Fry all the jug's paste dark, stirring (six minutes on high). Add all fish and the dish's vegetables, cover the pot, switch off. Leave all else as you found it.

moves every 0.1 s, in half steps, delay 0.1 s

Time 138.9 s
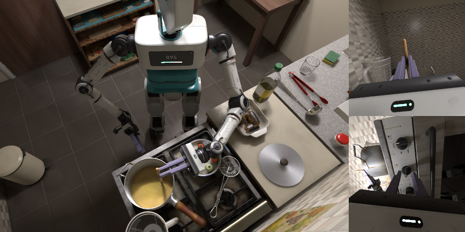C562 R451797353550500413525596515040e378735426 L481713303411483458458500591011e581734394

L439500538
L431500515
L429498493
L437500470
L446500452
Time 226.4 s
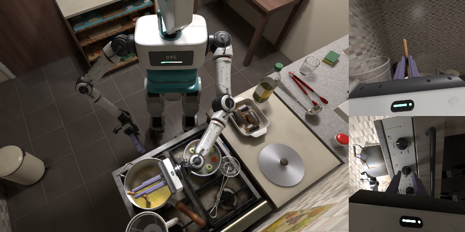C562 R451797353550500413526596515040e378735426 L458714283411498455455500589011e554713379

L476500564500504500500
L499500571500508500500
L525500566500510500500
L545500553500510500500e575500513
L560500527500508500500
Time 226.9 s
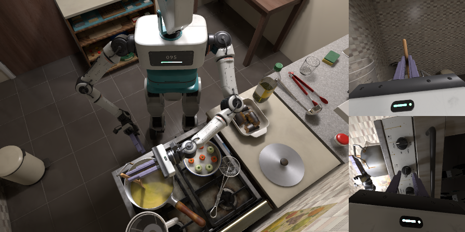C562 R451797353550500413525596515040e378735426 L453714299409498458458500591011e567717381

L564500498500506500500
L551500465500502500500
L528500442500496500500
L492498441500490500500
L462498456500488500500
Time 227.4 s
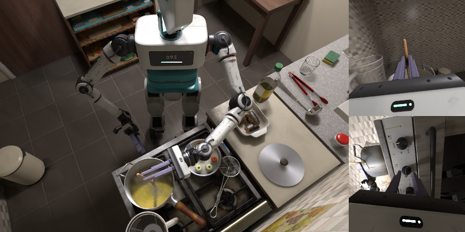C562 R451797353550500413525596515040e378735426 L467714296408498460460500592011e574716382

L450500495
L457500532498500499500
L492500553500508500500
L531500551500512500500
L555500520500510500500
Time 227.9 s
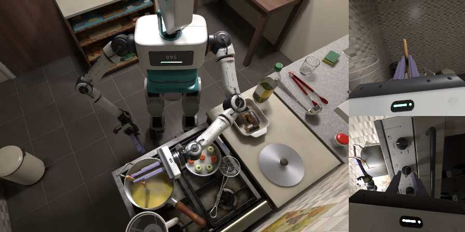C562 R451797353550500413526596515040e378735426 L458714297409498458458500591011e570716381

L561498484
L541500452500496500500
L514500432500492500500
L481500434500490500500
L458500444500490500500
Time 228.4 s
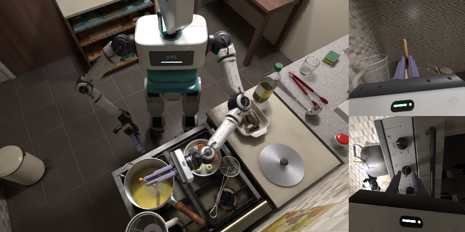C562 R451797353550500413525596515040e378735426 L470714293408498460460500592011e572716382

L439500469500492500500
L435498489
L458500498
L485500500500498500500
hold
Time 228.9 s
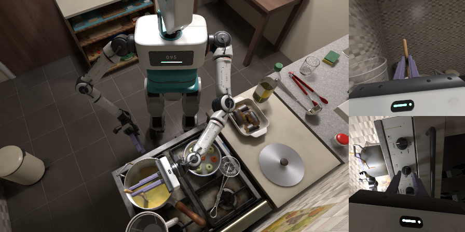C562 R451797353550500413526596515040e378735426 L456714284411498455455500589011e554713379

hold
hold
L477500521500502500500
L456500545
L462498562500504500500
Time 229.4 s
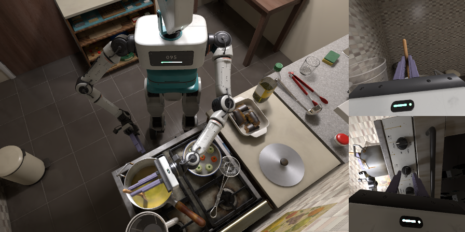C562 R451797353550500413525596515040e378735426 L456714284411498454454500589011e555714379

L485500569500506500500
L508500570500508500500e566504507
L527500567500508500500e573500510
L547498556500508500500e574502515
L560500539500508500500e570504520
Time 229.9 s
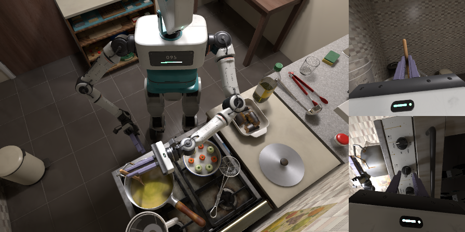C562 R451797353550500413525596515040e378735426 L452714303409499459459500591011e569716381

L568500514e557504519
L570498492499504502500e543504517
L562498469
L553500450500498500500
L532502437500496500500
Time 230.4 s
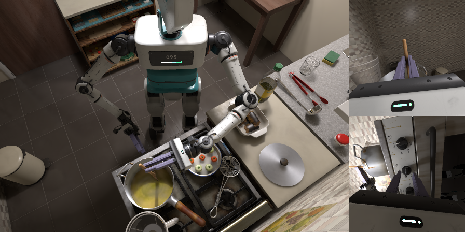C562 R451797353550500413525596515040e378735426 L468714306407498462462500593011e583717386

L511498429500494500500
L488498428500492500500
L468500435498492499500
L448502453500492500500
L435500474501492498500
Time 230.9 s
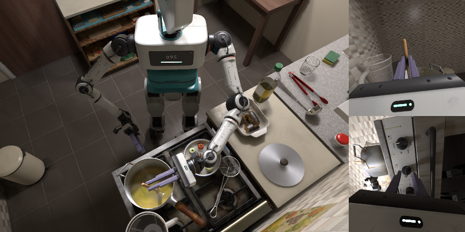C562 R451797353550500413525596515040e378735426 L472714289409498459459500591011e569714381

L432498503501494498500
L439500527500496500500
L460500551500502500500
L484500567500506500500
L518500563500510500500
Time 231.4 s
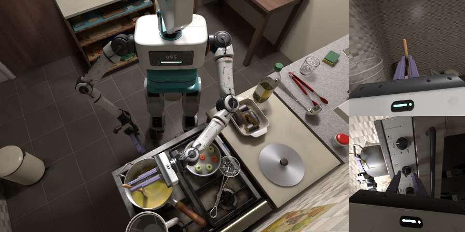C562 R451797353550500413526596515040e378735426 L455714290411499455455500589011e561715380

L542500550499512502500
L555500514
L550500477
L520498450500496500500
L484498444500488500500
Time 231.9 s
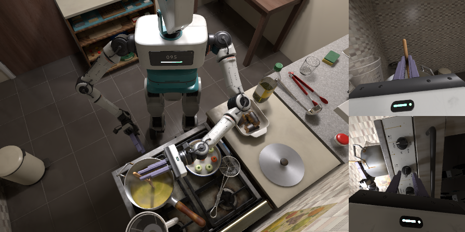C562 R451797353550500413525596515040e378735426 L465714297408498461461500592011e574717382

L455500473501488498500
L446500511
L465500544500504500500
L496500563500510500500
L532500558500510500500e564504513
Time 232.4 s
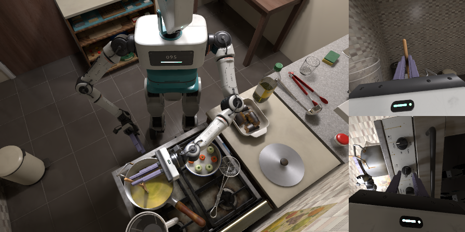C562 R451797353550500413525596515040e378735426 L456714293410498456456500590011e566716381

L555498540500510500500e565500516
L564500507e547498512
L564500476499502502500e525500508
L549500449499496502500
L529498434500494500500
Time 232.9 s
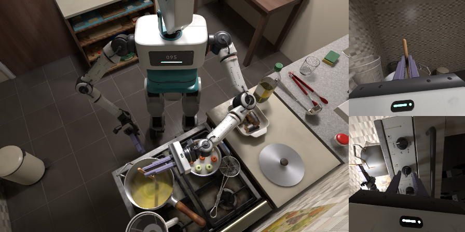C562 R451797353550500413525596515040e378735426 L469714301408498462462500592011e580716384

L501498429500494500500
L477500430500492500500
L454502443500492500500
L441498459500492500500
L433500484
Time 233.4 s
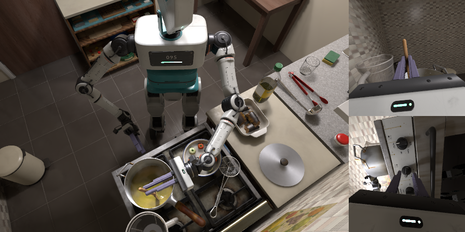C562 R451797353550500413525596515040e378735426 L468714284410498457457500590011e563713379

L431500506501496498500
L437500528
L446500547500500500500
L466500562500504500500
L484498571500506500500
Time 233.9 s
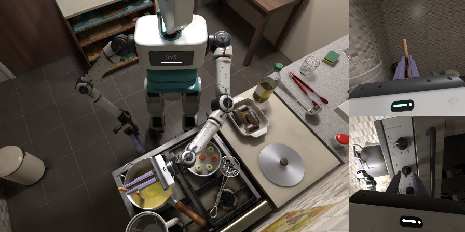C562 R451797353550500413526596515040e378735426 L452714286411499455455500589011e554713379

L508500570500506500500
L529502568499508502500
L547500554499510502500
L560498537500508500500
L568498513500506500500
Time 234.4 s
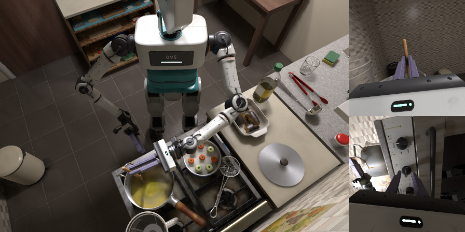C562 R451797353550500413525596515040e378735426 L455714305409498459459500591011e572717382

L567500488
L557498465e514494502
L543500446500498500500
L519498432500494500500
L494498431500492500500
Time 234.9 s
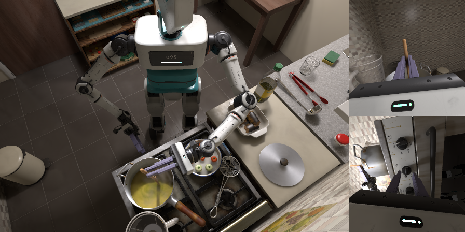C562 R451797353550500413525596515040e378735426 L471714300408498462462500592011e580716384

L466500441500490500500
L451500456500490500500
L463500479
L488500493
hold
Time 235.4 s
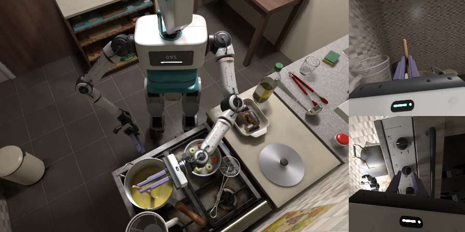C562 R451797353550500413526596515040e378735426 L463714287410498456456500590011e565714380

L500500500
hold
hold
L485500511
L460500525500498500500
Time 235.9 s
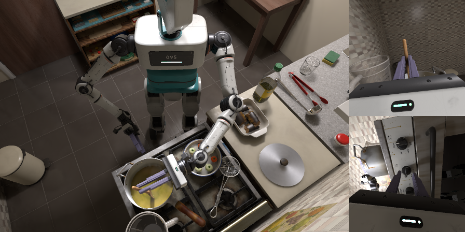C562 R451797353550500413525596515040e378735426 L463714286411498455455500590011e564714380

L460500544500502500500
L488500562500510500500
L525500549500512500500
L553498519500510500500
L547498480500502500500
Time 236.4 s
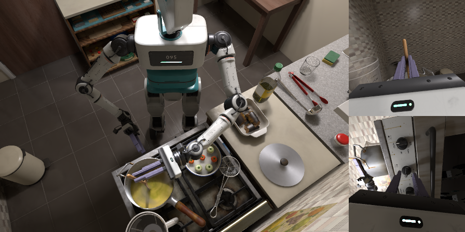C562 R451797353550500413525596515040e378735426 L459714298409498459459500591011e571716381

L522500446500494500500
L484500444500490500500
L453500462500490500500
L439500495
L442500531
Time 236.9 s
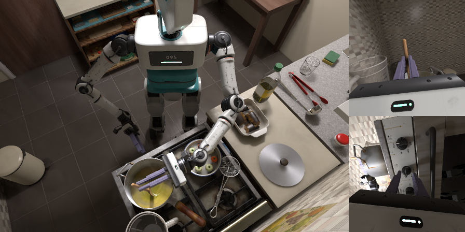C562 R451797353550500413525596515040e378735426 L461714288410498456456500590011e564715380

L462500556500504500500
L491500570500508500500
L521500567500510500500
L544500557500510500500
L559500535e569498517
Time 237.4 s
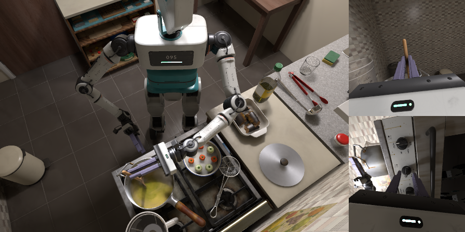C562 R451797353550500413526596515040e378735426 L453714300409498458458500591011e570716381

L569500511500504500500e558496517
L568498487
L561500462
L543500442500498500500
L523500432500494500500
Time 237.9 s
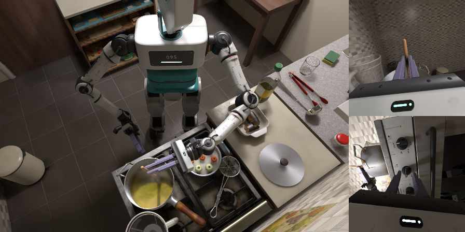C562 R451797353550500413525596515040e378735426 L472714302408499462462500592011e583716385

L501498429500492500500
L481498430500492500500
L459500440500492500500
L445500454500492500500
L435500474500494500500
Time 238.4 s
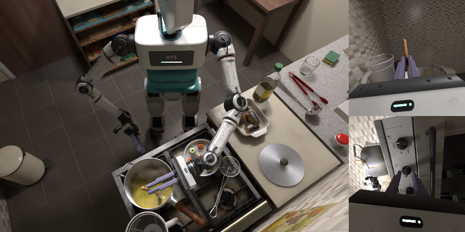C562 R451797353550500413525596515040e378735426 L470714284410498457457500591011e566713380

L431500496500496500500
L433500521
L442500541
L461500558500502500500
L481500568500506500500
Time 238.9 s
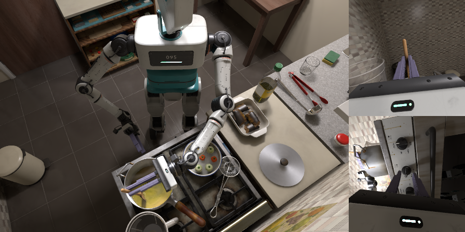C562 R451797353550500413526596515040e378735426 L453714286411498454454500589011e554713379

L506502569500508500500
L527500567500508500500
L546498551500508500500
L562500529500510500500e566496514
L565500498
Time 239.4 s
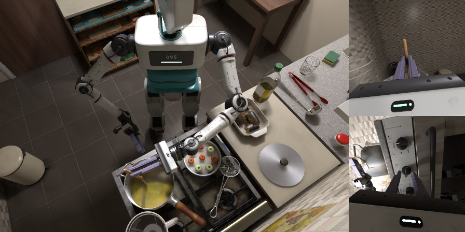C562 R451797353550500413525596515040e378735426 L456714303409499459459500591011e572716382

L560498470
L536500448500498500500
L507500434500492500500
L475500445500488500500
L451498467500488500500
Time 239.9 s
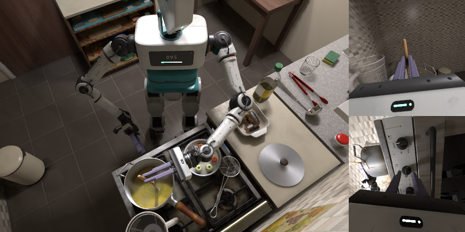C562 R451797353550500413525596515040e378735426 L468714294408499460460500592011e574715382

L448498505498494499500
L465500544500504500500
L502500553500510500500
L540500540500512500500
L555500507
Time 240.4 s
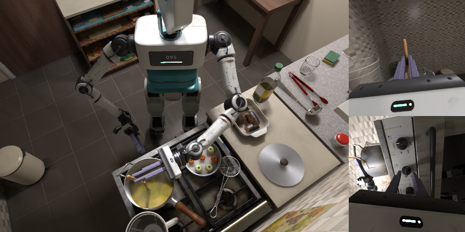C562 R451797353550500413526596515040e378735426 L459714297409498458458500591011e571715381

L550500466499500502500
L524500441500492500500
L488500433500490500500
L460498445500490500500
L440500467500492500500
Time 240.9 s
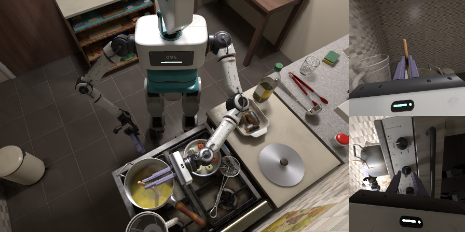C562 R451797353550500413525596515040e378735426 L468714288409498458458500591011e569714380

L433500495
L435498523
L448500548500502500500
L469500565500504500500
L495500571500506500500
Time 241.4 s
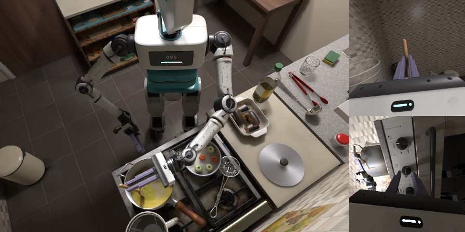C562 R451797353550500413526596515040e378735426 L451714290411498455455500589011e558714379

L516500571500508500500
L538500561500508500500
L554500548500508500500
L544500529
L521500511500504500500
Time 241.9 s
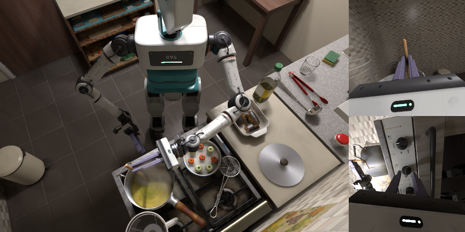C562 R451797353550500413525596515040e378735426 L457714307408498460460500592011e576716383

hold
hold
hold
hold
L530500495e520494504
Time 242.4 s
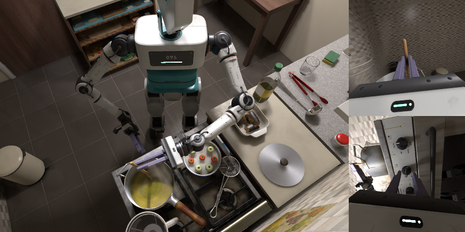C562 R451797353550500413525596515040e378735426 L460714308408498462462500592011e579717384

L559500487500502500500
L568498471
L555500455500500500500
L534500438500496500500
L513500430500494500500
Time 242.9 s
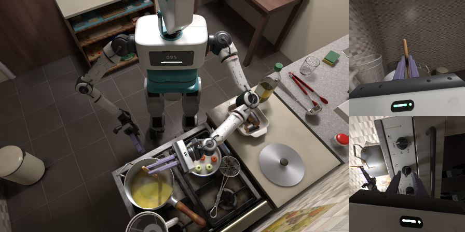C562 R451797353550500413525596515040e378735426 L473714302407498462462500593011e584716385

L492498430500492500500
L473500433500492500500
L452500448500492500500
L438502466500492500500
L433500490
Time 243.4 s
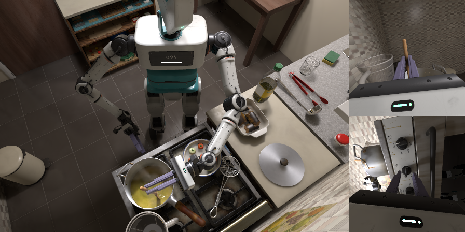C562 R451797353550500413525596515040e378735426 L469714285409498458458500591011e566713380

L434498514500496500500
L446498538
L463500559500502500500
L494502569500508500500
L521502567500510500500
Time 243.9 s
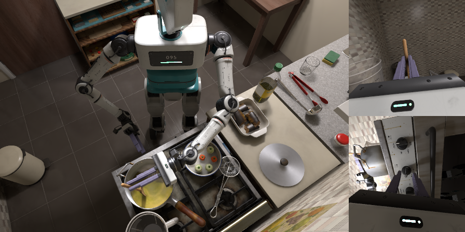C562 R451797353550500413526596515040e378735426 L453714291411498455455500589011e561715380

L547500545500510500500
L559500520500510500500e553494508
L553500481500504500500
L535498452500496500500
L496498447500490500500
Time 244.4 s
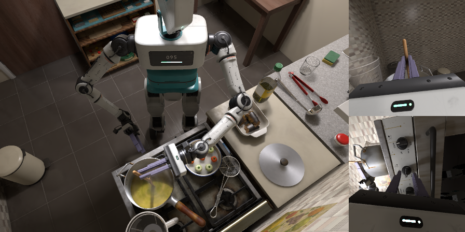C562 R451797353550500413525596515040e378735426 L464714299408498461461500592011e575715382

L463500459500488500500
L449500499500494500500
L457498537500502500500
L492500557500508500500
L529502557500512500500
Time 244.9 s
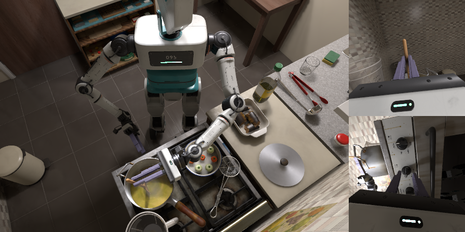C562 R451797353550500413526596515040e378735426 L457714294410498457457500590011e567715380

L556500533
L566498503
L558500469
L540500443500498500500
L513500430500494500500
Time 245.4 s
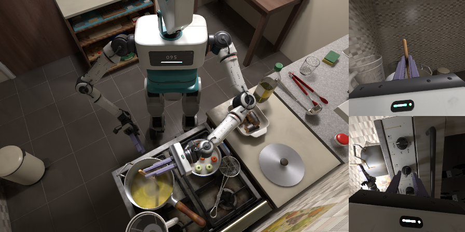C562 R451797353550500413525596515040e378735426 L468714301408498461461500592011e579715384

L487500430500490500500
L462498439500490500500
L443500453500492500500
L433500479500494500500
L430500502
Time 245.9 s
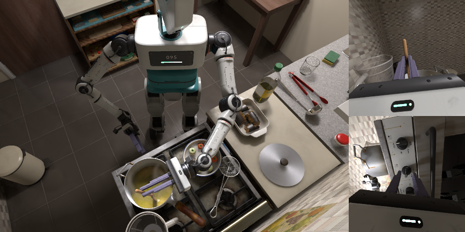C562 R451797353550500413525596515040e378735426 L465714283410498456456500590011e560712379

L436500526
L445500545
L465500559500502500500
L484498571498506499500
L507500574500508500500
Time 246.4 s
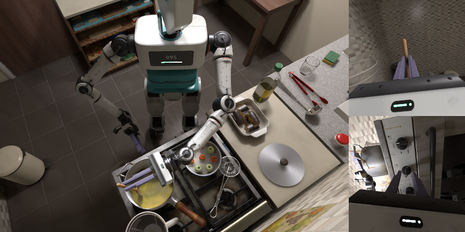C562 R451797353550500413526596515040e378735426 L449714291411498455455500589011e557714379

L526500569500508500500
L545500555500508500500
L558500539500508500500e571496516
L567498516500508500500
L569498494
